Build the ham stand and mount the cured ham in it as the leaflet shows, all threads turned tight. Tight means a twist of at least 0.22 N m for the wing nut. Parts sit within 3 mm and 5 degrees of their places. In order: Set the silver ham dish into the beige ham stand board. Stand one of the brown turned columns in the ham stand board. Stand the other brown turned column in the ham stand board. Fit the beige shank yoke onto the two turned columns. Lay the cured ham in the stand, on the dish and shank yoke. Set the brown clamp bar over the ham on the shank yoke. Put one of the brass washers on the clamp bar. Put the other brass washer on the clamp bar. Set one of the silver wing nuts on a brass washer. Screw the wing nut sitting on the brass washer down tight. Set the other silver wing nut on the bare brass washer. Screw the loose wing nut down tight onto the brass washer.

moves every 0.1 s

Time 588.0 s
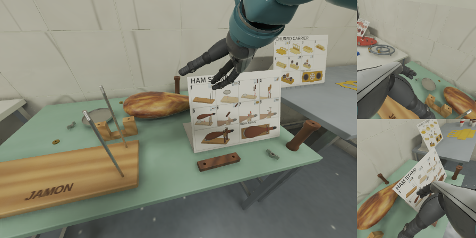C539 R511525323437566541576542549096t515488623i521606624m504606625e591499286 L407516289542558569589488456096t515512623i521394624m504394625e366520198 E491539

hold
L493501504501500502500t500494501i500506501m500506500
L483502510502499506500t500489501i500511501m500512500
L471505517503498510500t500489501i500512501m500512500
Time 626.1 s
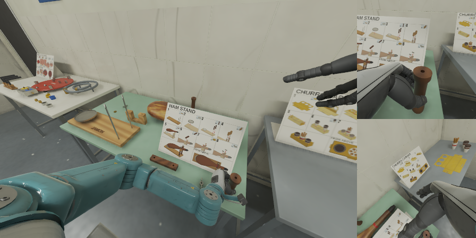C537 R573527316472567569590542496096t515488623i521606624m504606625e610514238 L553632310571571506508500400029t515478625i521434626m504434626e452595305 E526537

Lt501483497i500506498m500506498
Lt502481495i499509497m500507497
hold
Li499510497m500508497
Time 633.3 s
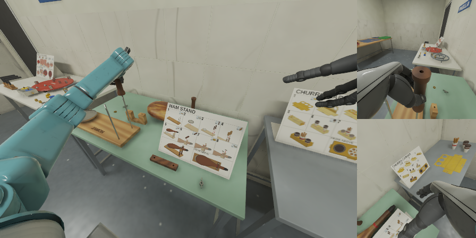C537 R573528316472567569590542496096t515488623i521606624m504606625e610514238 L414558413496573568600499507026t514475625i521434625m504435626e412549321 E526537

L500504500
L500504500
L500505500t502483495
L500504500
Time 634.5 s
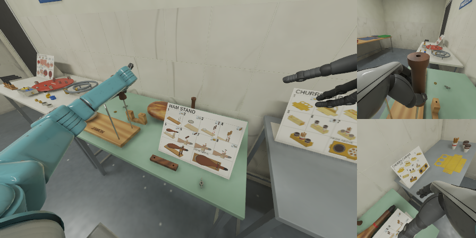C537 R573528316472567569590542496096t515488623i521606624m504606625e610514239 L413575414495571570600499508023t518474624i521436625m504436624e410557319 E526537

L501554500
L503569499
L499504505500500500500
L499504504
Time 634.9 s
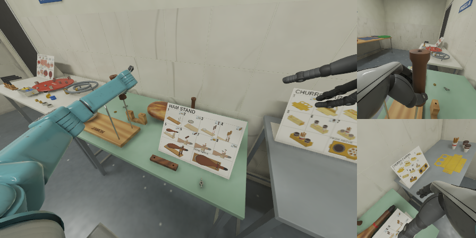C537 R573528316472567569590543496096t515488623i521606624m504606625e610515239 L413575414494569572600500508023t518474624i521436625m504436623e409557319 E526537

L499505503
Lt499483496i500508498
hold
L500505502
hold
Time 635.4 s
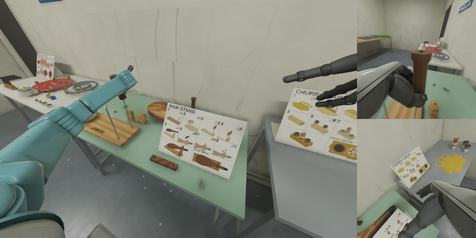C537 R573528316472566569590542496096t515488623i521606624m504606625e610514239 L413575414495569572600500508023t518475624i521437625m504437623e408557319 E526537

L500503501
hold
L500502501
L500502501499500501500
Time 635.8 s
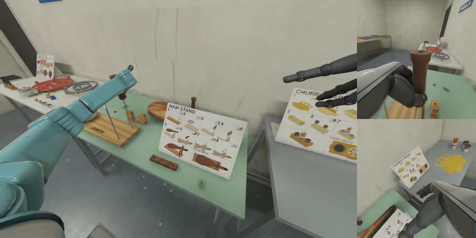C537 R573528316472567569590542496096t515488623i521606624m504606625e610514239 L413574414495569572600500508023t518475624i521437625m504437624e408557319 E526537

L501501501499500503500
L502500501499500504500t501483495
L502500501499500505500
L502499501499500505500
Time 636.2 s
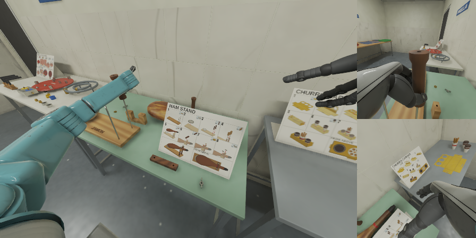C537 R573528316472567569590542496096t515488623i521606624m504606625e610514239 L414574414490570571600506508023t518474624i521436625m504436624e410557319 E526537

L502499501499500505500
hold
L501499500500500502500
hold
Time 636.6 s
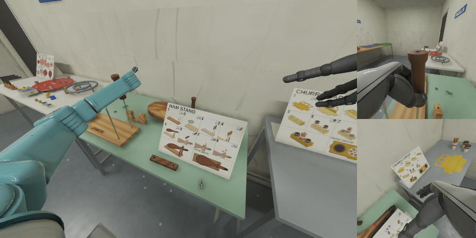C537 R573528316472567569590542496096t515488623i521606624m504606625e610514239 L414574414487570570599511508023t518474624i521436625m504436625e411557320 E526537

hold
hold
L500499501498501501500t501484496i499508497m501508497
L501500501496501502500
L501501501496500502500
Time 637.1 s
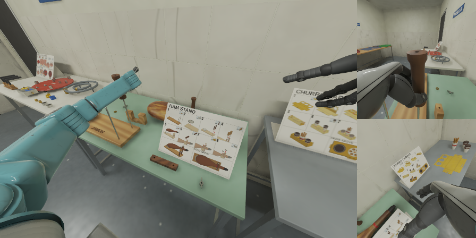C537 R573528316472567569590542496096t515488623i521606624m504606625e610514239 L414574414486573567599513506023t518474624i521436625m504436624e412557320 E526537

L501504501
L500506500
L500507500
L500509500
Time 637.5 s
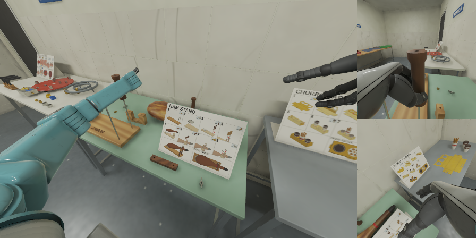C537 R573528316472566569590542496096t515488623i521606624m504606625e610514239 L414575414486573567599513507022t520474624i521436625m504437624e412557321 E526537

L500500501
hold
hold
hold
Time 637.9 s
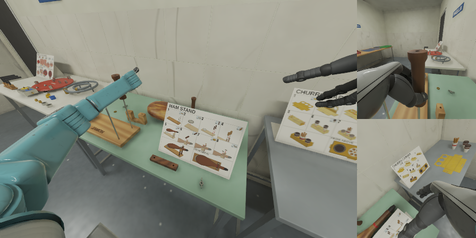C537 R573528316472567569590542496096t515488623i521606624m504606625e610514239 L414575414486573567599513506022t520474624i521436625m504437624e413557321 E526537

hold
hold
hold
L500499500500500502500
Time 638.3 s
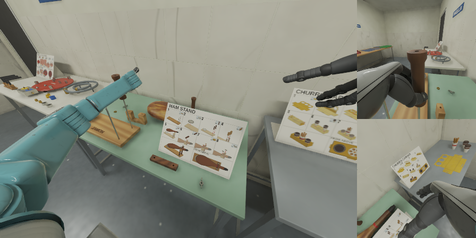C537 R573528316472567569590542496096t515488623i521606624m504606625e610514239 L414575414486573567599513506022t520474624i521436625m504436624e413557321 E526537

L500497500500500503500
L500498500500500503500
Lt498485496i499508498m500508497
L500502500
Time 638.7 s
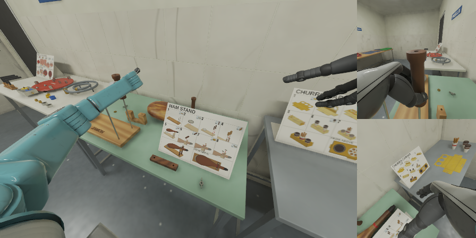C537 R573528316472567569590542496096t515488623i521606624m504606625e610514239 L414574414483573566598517506022t520474624i521436625m504437624e413557321 E526537

L500504500
L500505500
L500506500
L500509500
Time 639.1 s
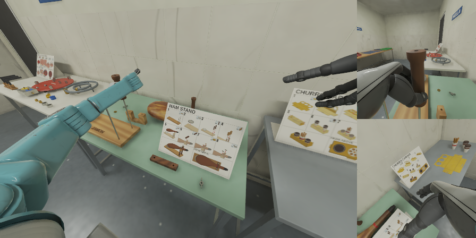C537 R573528316472566569590542496096t515488623i521606624m504606625e610514239 L414575414483572567598517507022t520474624i520436625m504437624e413557321 E526537

L500500501
hold
hold
L500499499
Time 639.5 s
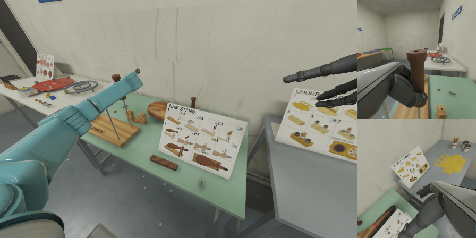C537 R573528316472567569590542496096t515488623i521606624m504606625e610514239 L414575414483573566598517506022t519474624i520436625m503437624e413557321 E526537

hold
hold
hold
L500498499t497485496i500507498m501508497
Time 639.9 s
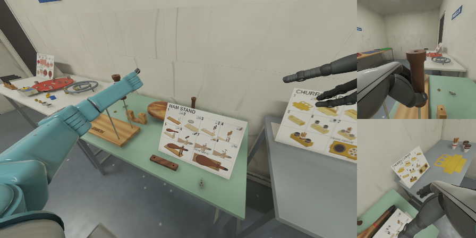C537 R573528316472567569590542496096t515488623i521606624m504606625e610514239 L414575414483573566598517506022t519474624i520436625m503437624e413557321 E526537

L501496499
hold
L501499500
L501502500
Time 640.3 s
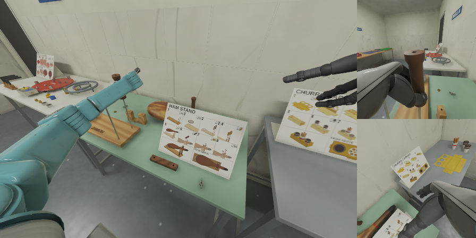C537 R573528316472567569590542496096t515488623i521606624m504606625e610514239 L414574414483573567598517506023t519474624i521436625m504436624e413557321 E526537

L501504500
L500505500
L500506500
L500508500
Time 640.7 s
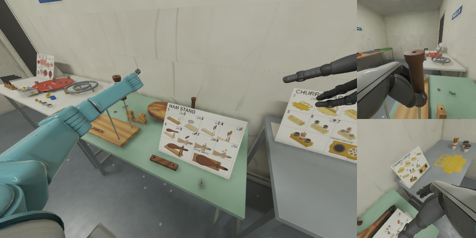C537 R573528316472567569590542496096t515488623i521606624m504606625e610514239 L414576414483573567598517506023t519474624i521436625m504436624e413558321 E526537

L500498501500500500500
hold
L500495499
hold
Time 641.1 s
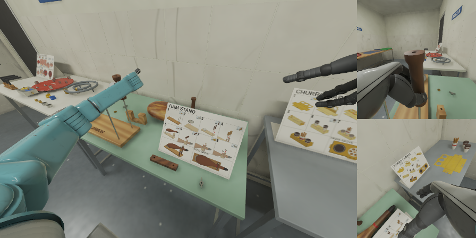C537 R573528316472567569590542496096t515488623i521606624m504606625e610514239 L414575414483573567598517506023t518474624i521436625m504436624e413557321 E526537

hold
hold
L500497500
L499495500
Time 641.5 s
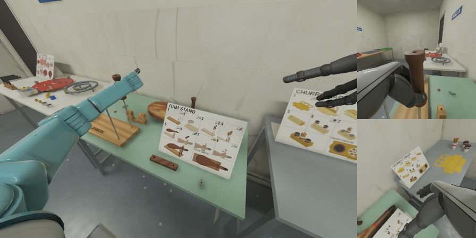C537 R573528316472567569590542496096t515488623i521606624m504606625e610514238 L414574414483573567598517506023t518474624i521436625m504436624e413557321 E526537

L498495501
L498497501
hold
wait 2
L500501500
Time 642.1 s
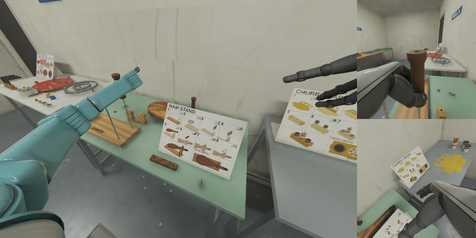C537 R573528316472567569590542496096t515488623i521606624m504606625e610514238 L414573414483573567598517506023t518474624i521436625m504436624e413557321 E526537

L501503500
L501505500
L500505500
L500504500
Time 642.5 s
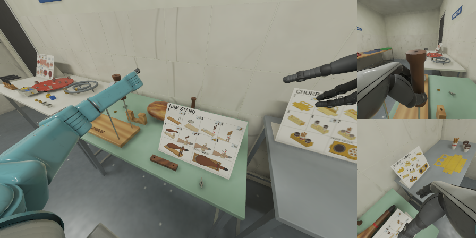C537 R573528316472567569590542496096t515488623i521606624m504606625e610514239 L414574414483573567598517507023t518474624i521436625m504436624e413557321 E526537

L501503501499500500500
hold
L502502500
L502501499
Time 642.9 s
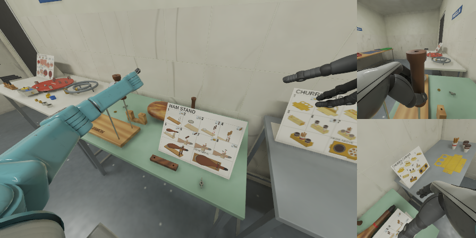C537 R573528316472567569590542496096t515488623i521606624m504606625e610514239 L414575414483573566598517507023t518474624i521436625m504436624e414557321 E526537

L501501498t499485497m501509497
L499500499
L498500499
L498500500
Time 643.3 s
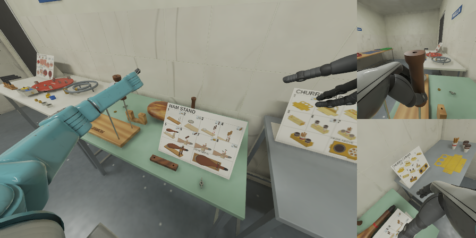C537 R573528316472567569590542496096t515488623i521606624m504606625e610514238 L414575414483573566598517506023t518474625i521436625m504436624e413558320 E526537

L498501501
L498501502
L499500502
L501500502
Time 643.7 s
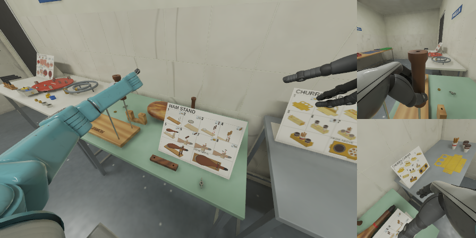C537 R573528316472567569590542496096t515488623i521606624m504606625e610514239 L414575414483573566598517506023t519475625i521436625m504437624e413558321 E526537

L502500501
L502501500
L500501499
hold
